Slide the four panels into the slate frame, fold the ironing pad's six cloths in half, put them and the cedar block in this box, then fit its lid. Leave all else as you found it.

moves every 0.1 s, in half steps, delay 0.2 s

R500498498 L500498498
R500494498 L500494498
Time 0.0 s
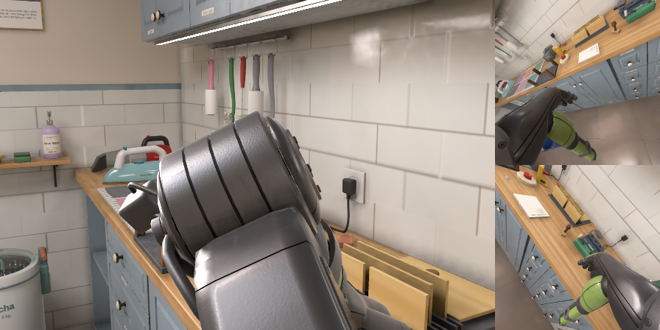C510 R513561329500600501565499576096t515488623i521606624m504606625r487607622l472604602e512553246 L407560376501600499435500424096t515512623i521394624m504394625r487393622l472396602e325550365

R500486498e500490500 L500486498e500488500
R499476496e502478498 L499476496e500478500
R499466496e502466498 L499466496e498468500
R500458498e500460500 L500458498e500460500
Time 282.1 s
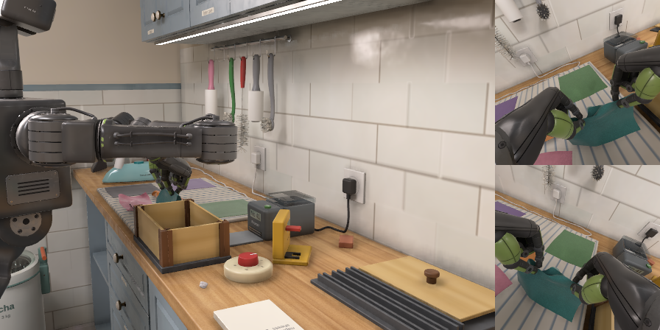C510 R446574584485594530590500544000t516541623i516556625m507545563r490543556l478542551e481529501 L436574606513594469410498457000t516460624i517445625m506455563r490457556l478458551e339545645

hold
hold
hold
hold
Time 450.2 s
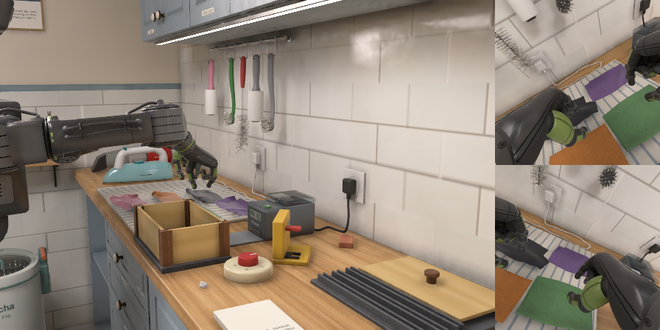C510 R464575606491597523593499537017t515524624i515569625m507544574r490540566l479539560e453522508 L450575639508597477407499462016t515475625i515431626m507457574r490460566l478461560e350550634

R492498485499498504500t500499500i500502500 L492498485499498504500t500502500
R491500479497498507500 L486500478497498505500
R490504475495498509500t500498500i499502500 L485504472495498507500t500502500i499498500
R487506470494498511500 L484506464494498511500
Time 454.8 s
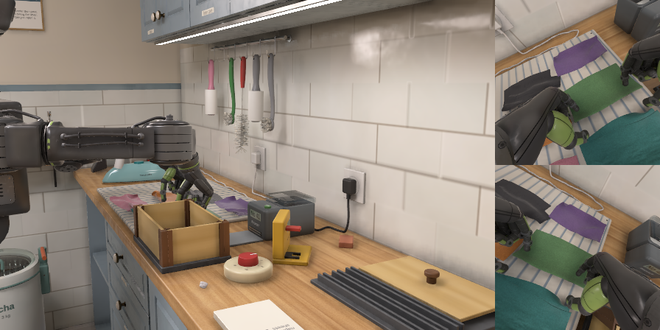C510 R457590585461592506584533542028t515518624i515577625m507544574r490540566l479539560e458530495 L441590616483590459416465458027t515482624i515424626m507457574r490460566l478461560e354556631

R515502508 L515502506
R515500506 L515502506
R513500506500500500500 L513502506
R509502505 L511502504
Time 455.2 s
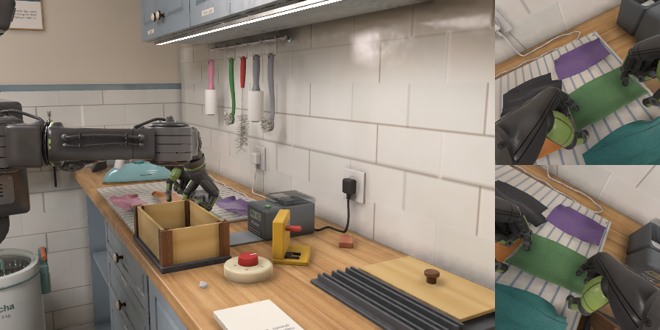C510 R461590588461592506584534542027t515518624i515576625m507544574r490540566l479539560e457530497 L445591618483590459416465458026t515482624i515424626m507457574r490460566l478461560e357556629

R506502501
Ri500502501 L500500500i500498500
L500500500i500497500
Ri499504501 L500500500500500502500i499496500
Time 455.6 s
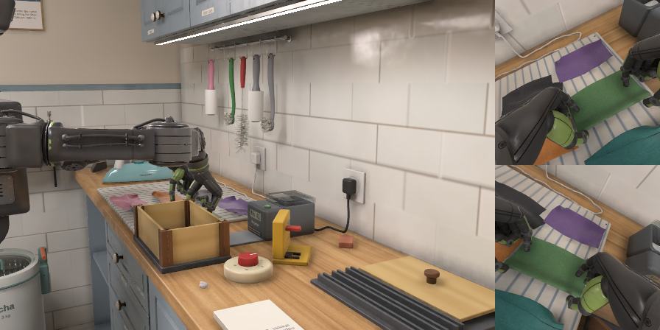C510 R462591588460592506584534542026t515518624i515574625m507544574r490540566l479539560e457531497 L446591618483590459416465458025t515482624i515426625m507457574r490460566l478461560e358555628

Li499495500
Ri499505500
R502502500 L500500500i499495500
R504502501i499506500 L504500501i499495500
R509500503 L509500503i499494500
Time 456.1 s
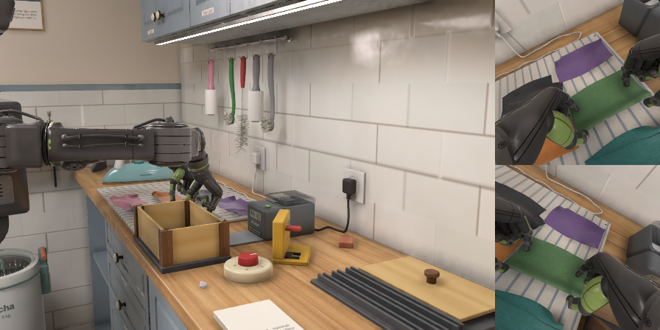C510 R462591588461592506584533542026t515518624i515574625m507544574r490540566l479539560e457531498 L446591618482590459416465458026t515482624i515426625m507457574r490460566l478461560e359555628

R513500506i499507501 L513500506
R515502508i499507501 L515502506i500494501
R517502507i500507501 L515502506i500494501
R517502507i500508500 L515500508
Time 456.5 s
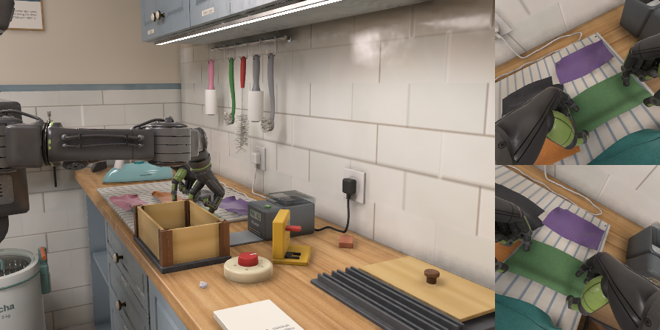C510 R464591589461592506584533542027t515518624i515574625m507544574r490540566l479539560e457531499 L449591620482590459416465458026t515482624i515425625m507457574r490460566l478461560e361554627

R517502507 L515502508i499493501
R515502506i499508500 L513502506i499493501
R511502504i499508501 L511502504i499492501
R506502501
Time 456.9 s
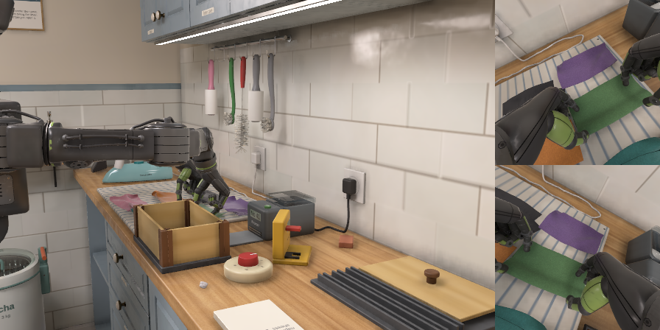C510 R468590591461592506584533542027t515518624i515575625m507544574r490540566l479539560e456531502 L452591621482590459416465458026t515482624i515426625m507457574r490460566l478461560e365552625

L502502500i499491500
hold
Ri499508500
hold
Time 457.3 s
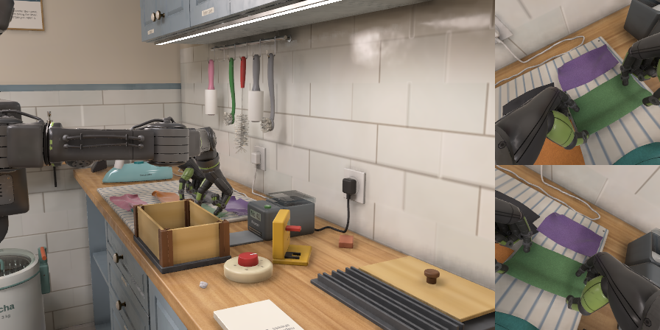C510 R469590592461592506584533542027t515518624i515576626m507544574r490540566l479539560e456531502 L453591622482590459416465458026t515482624i515424625m507457574r490460566l478461560e366552624

R502500498 L500500500500500500500
R502494498i500508500 L498494500i499491500
R497488496i500508500 L495488497
R493482495i500505500 L491482493
R484480488i500501500 L480480489i500499500
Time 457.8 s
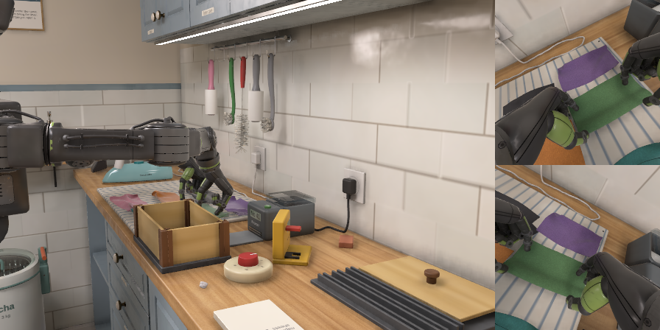C510 R470590592461592506584533542030t515518624i515580626m507544574r490540566l479539560e456531502 L453590622482590460416465458029t515482624i515420625m507457574r490460566l478461560e365552625

R473486482i500494500 L469486483i501506500
R469496481i500493500 L467496481i501507500
R475506484 L473506484
R484512490 L484510490i500503500
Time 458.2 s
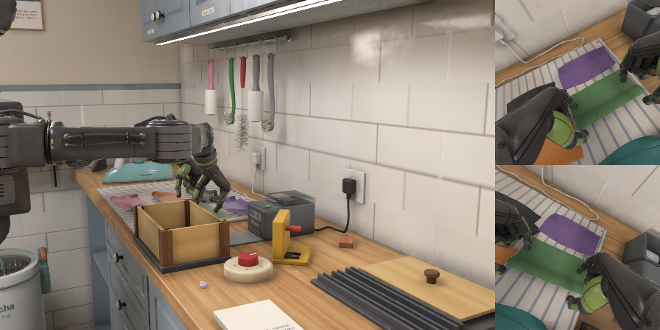C510 R466587589461592506584533542030t515517624i515580626m507544574r490540566l479539560e457529498 L449588620483590460416465458029t515482624i515420625m507457574r490460566l478461560e360553628

R493514495 L493514495
R500508498 L498508498
R500502498 L498502498
hold
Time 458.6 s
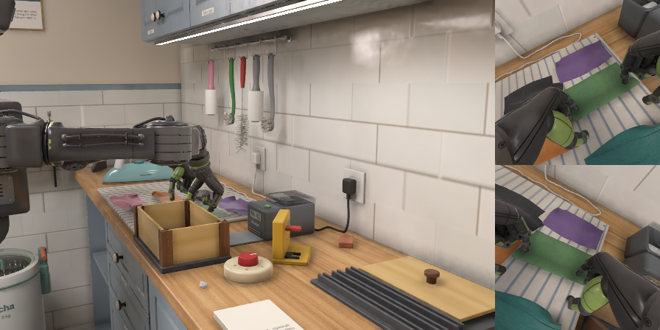C510 R463590588461592506584534542028t515517624i515577626m507544574r490540566l479539560e457530497 L446590618482590459416465458027t515482624i515424625m507457574r490460566l478461560e358555628

hold
hold
hold
L498500498
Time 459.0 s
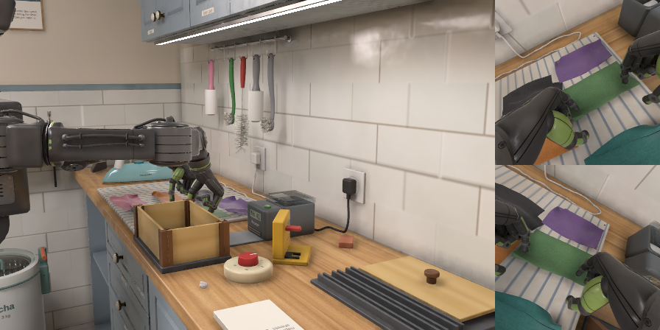C510 R463590588461592506584534542028t515517624i515577626m507544574r490540566l479539560e457530497 L446590618482590459416465458027t515482624i515424625m507457574r490460566l478461560e358555628

R498500498
R498502498 L498502498
R498502498
R498502498 L498504498
Li500499500
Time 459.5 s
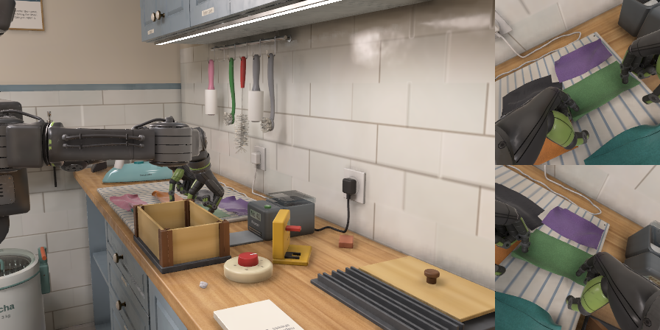C510 R463590588461592506584533542028t515517624i515576625m507544574r490540566l479539560e457531497 L446591618483590459416465458027t515482624i515425625m507457574r490460566l478461560e358556628

R500502498 L500502500
R504502501 L504502501
R509502503 L509502503
R511502506i500502500 L515502506i499496501
R515500508 L517500507
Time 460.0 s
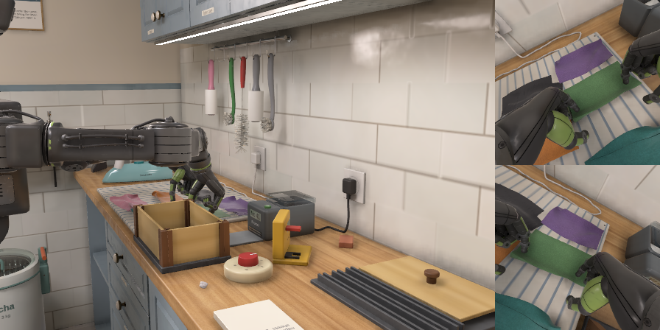C510 R464591588461592506584533542026t515517624i515574625m507544574r490540566l479539560e457531498 L447591619483590459416465458025t515482624i515427625m507457574r490460566l478461560e359555628

R515500508i500505500 L517500507i499493501
R515500506 L517502507
R515500506i499506501 L517502507i499492501
R513502506i499506501 L515502508
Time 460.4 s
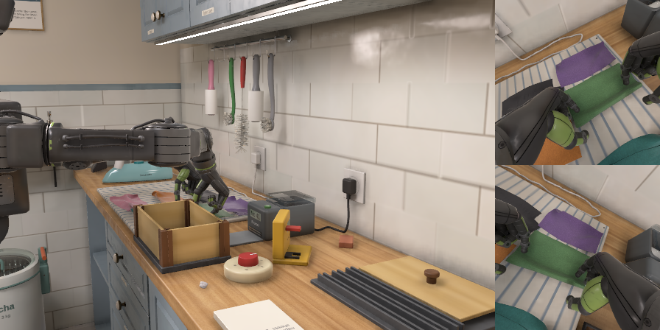C510 R468591590461592506584534542026t515518624i516573625m507544574r490540566l479539560e456531500 L451591620482590459416465459025t515482624i515428625m507457574r490460566l478461560e363554626

R509502505i499506501 L513502506i499491501
R506502501i499507501 L507502503i499490500
Ri499508501 L502502502
Ri499509501 Li499490500
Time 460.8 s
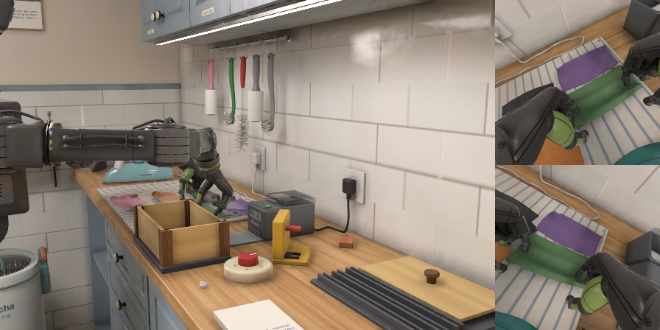C510 R470591591461592506584533542026t515518624i515573625m507544574r490540566l479539560e456532502 L454591622483590459416465459026t515482624i515426625m507457574r490460566l478461560e366552624

R500502498 Li499490500
Rt500501500
R500502500500500498500 L500504498502500498500
R500502498501500496500i499506500 L500504498503500495500i500494500
R500504498505500491500t500502500i500498500 L498504498507500491500t500496499i500502500l501500499
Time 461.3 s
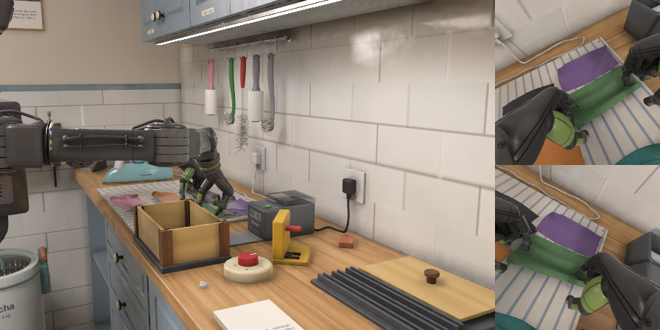C510 R470591591461592506584533542026t515518624i515574626m507544574r490540566l479539560e456532502 L454591622483590460416466459027t515482624i515423625m507457574r490460566l478461560e366552624

R500504498508502487500t501507500i501492499m500500498r500501499l500500499 L496504499508500487500t501491499i501508500m500500498r500500498l501500498
R500502498509502482500t500501500i500501500m499500500r500500501l501500500 L495502497510500484500t500497500i500501500m500499500r500500501l500500499
R497500496509500482500t500504500i500497500r501500500 L493502495510500484500t500494499i500506499m500500499r500500499l500500499
R497498496509500482500i499500500m500500501r500500501l500500501 L493500495510500484500t500504500i499499500m500500501r500500501l500500501
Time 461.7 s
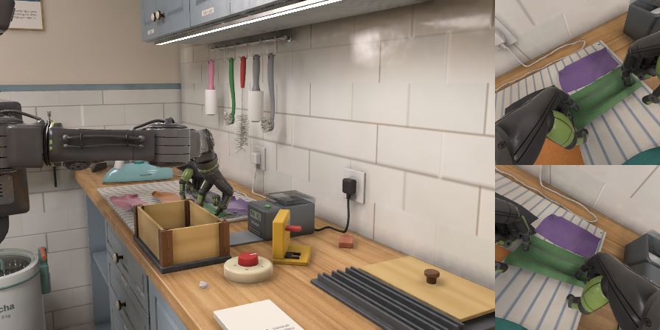C510 R471592592470595511588523543019t515522624i516569625m506544573r490540565l479539559e457531499 L454592622492593465413476457019t515476624i516428625m507457573r490460565l479461559e361556627

R497500496510500484500t500504500i500497500r500500499l500500499 L495500497509500482500t500503501
R498500498510500484500t500504500i500498500r499500500l500501500 L497502496511500482500t500504501i500498501
R498502498509500482500t500502500i500498500l501500500 L495504497511500482500
R500500500510500484500t500506499i500493499m500500498r500500498l500500499 L495506497508500485500i500501500
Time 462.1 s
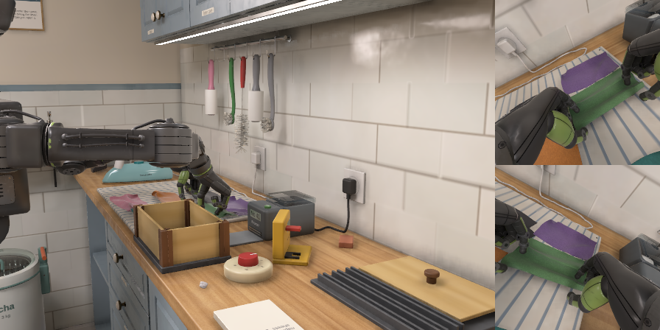C510 R471592592482597518589509544015t515526624i516567625m506544574r490540565l479539559e458532495 L454593622504596473411491456022t515479624i515427625m507457574r490460566l479461560e354560629

R500500500506500489500t500501500i500499500m500500501r501500500l500499500 L497504496506500489500
R500500498503500493500t500506499i500495499m500500499r500500499l500500499
R498500498502500498500t500500501i500500501m500500501r500500501l500500501 L498502498502500498500
Rt500505499i500494499m500500499r500500499l500501499
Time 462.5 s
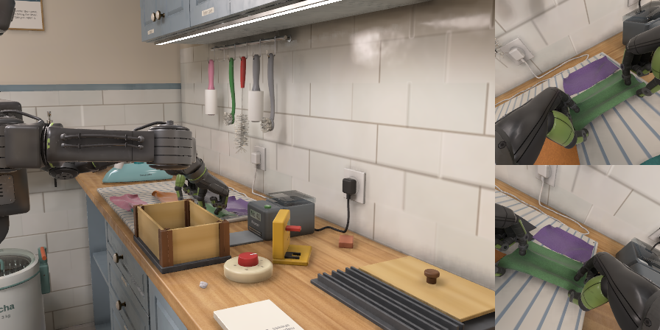C510 R471592592490597522590499544010t515529624i516564625m506543574r490540565l479539559e458532494 L454593622512597478411501455022t515479624i515428625m507457574r490460566l479461560e350563629

Rt500497501i500503501m500500501r500500501l500500501 Lt500499500
hold
hold
Rt500499500
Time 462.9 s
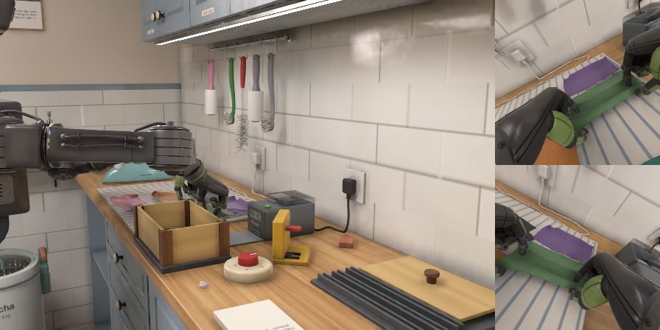C510 R471592592491597523590498544009t515529624i516564625m507543574r490540566l478539559e458533494 L454593622513597478411502455022t515479624i515428625m507457574r490460566l479461560e350563629

hold
R500500498500500502500i499501500 L500502498499500504500
R500502498498500502500 L500504500497500507500
R500504498498500502500
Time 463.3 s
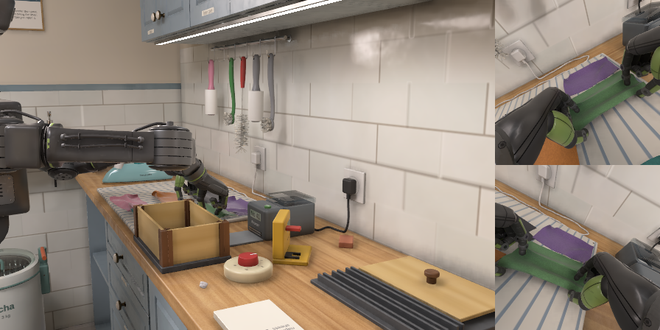C510 R471593592490597523590499544011t515528624i515564625m507543574r490540566l478539560e458533494 L454593622511597477411500455022t515479624i515428625m507457574r490460566l479461560e351563629

L498504498499500504500i500500501
hold
R500506498
hold
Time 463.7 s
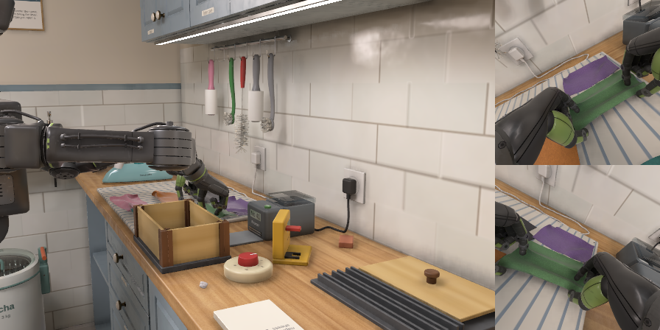C510 R471593592490597522590499544010t515529624i515564625m507543574r490540566l478539560e458533494 L454593622510597477411498455021t515478624i515428626m507457574r490460566l479461560e352562629

hold
Lt500498500i500502500
R497504496t500501500i500501500 L497506496t500495499i500506499
Rt500502500i500500501 L493506495t500498500i500504500
R495506497t500505499i500495499l501500499 L491506495t500497500i500506499
Rt501512497i502489497m500500497r500500497l501500497 L491506495t500500501i500502499
R493506495t501517495i502483494 L491506493t500496500
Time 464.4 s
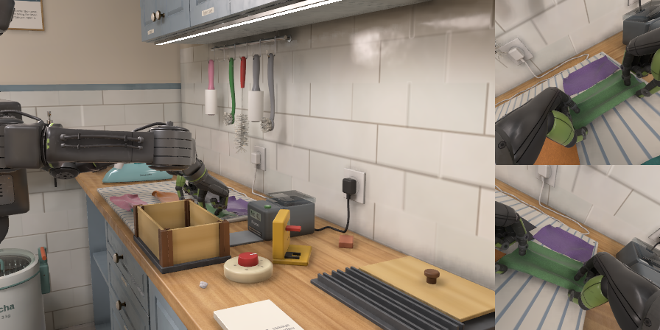C510 R472593592490597523590499544009t515530624i515564625m507543574r490540566l478539560e458533494 L453593622510597477411499455018t515475624i515428626m507457574r490460566l479461560e351562629

Ri502486495m500500497r500500497l501500497 L489506494t500499500i500504500
Rm500500497r500500497l501501497 L489506494t500494498i501510498m500500499r500500499l500500499
R495502497m500500497 L491506495t500495500i500500499m499500500r500499500l501500500
Ri501493498m500500497r500500497l500500498 Lt500497500i500498500r500500501
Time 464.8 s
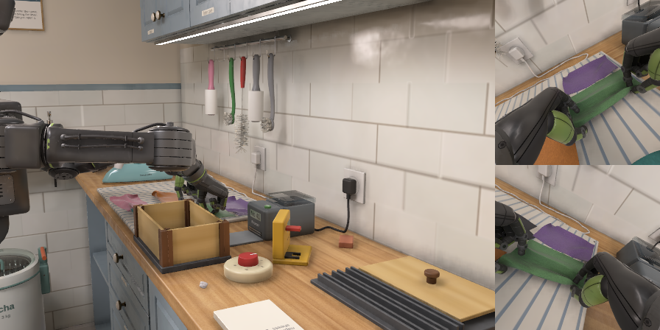C510 R471593592489597522590500544000t515539622i517554622m507544571r490540562l479539556e458533494 L452593621510597477411499455015t515473624i515429626m507457574r490460566l479461560e350563629

Rt501507498i501494499m500500497r500501497l500500498 L493504497t500499501m500500501r500500501l500500501
R498502498t501504499i501496499m500500497l500500498 Lt500497499i500504500m500500499r500500499l500500499
Rt500502500i500498500m500500497r500501498l500501498 L498504498t501491497i501512498m500500497r500500497l500500498
Rt500501500i499500500r500501499 Lt501486495i502517496l501500497
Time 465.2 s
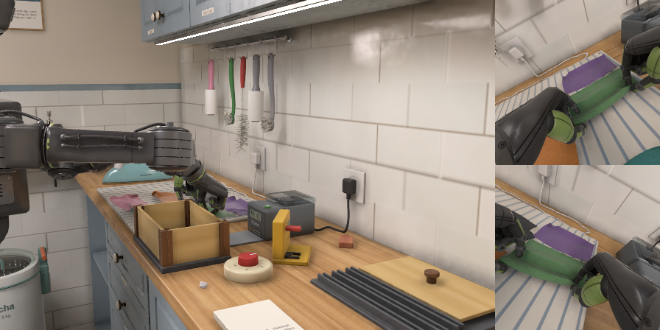C510 R471593592490597522590499544000t515539622i517554623m507544567r490540559l479540553e458533494 L451593621510597477411498455010t515469624i516430625m506457574r490460566l479461560e349563630

Rt500501500m500501499r499502500l500501500 Lm500500497r500500497
Rt500501500i500502501m500500501r499501501l500500501 Lt500492497i501509497m500500497r500500497l501499497
Rt500499500m500500503r500500502l500500502 Lt500493498m500500497r500500497
Rt500500501m500499504r500499503l501499503 Li500507498m500500497r500500497l500500498
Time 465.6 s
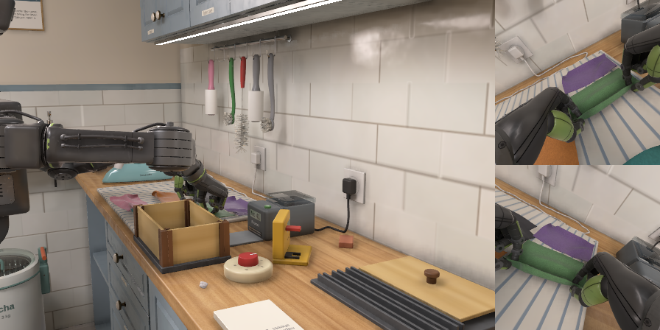C510 R471593592489597522590500544000t515537623i516554624m507544565r490542558l478541552e458533494 L451594621510597476411498455000t517459621i517443623m506457570r490460562l479461556e350563629

Rt500501500 L498502498t500492498m500500497r500500497l500500498
Rt500502499i499500500 L496502499500500500500i501508498m500500497l500500498
Rt501508497i501494498 L496504499t500491497i501509497m500500497r500499498l500499498
Rt501513496i502489496m500501498r500501498l500501499 L494504499t501491497m500499498
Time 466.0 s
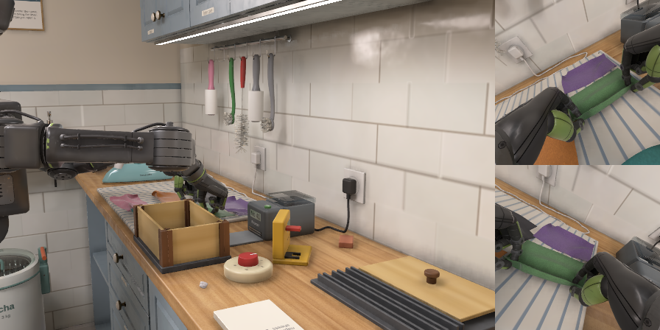C510 R471593592489597522590500544000t515537623i517555624m507543568r490541561l479540555e458533494 L451594620510597476411498455000t516459622i516443623m506457566r490460559l479460553e349563629

Rt501514495i502488495m500500497r500501497l500501498 Lt501490497m500499498r499499498l500499499
L494504499i502510497m500499499r499499499l500499499
Rm500500497r500501497l500501498 L494504499
Rl500501498 L494506499t501490496r500498499
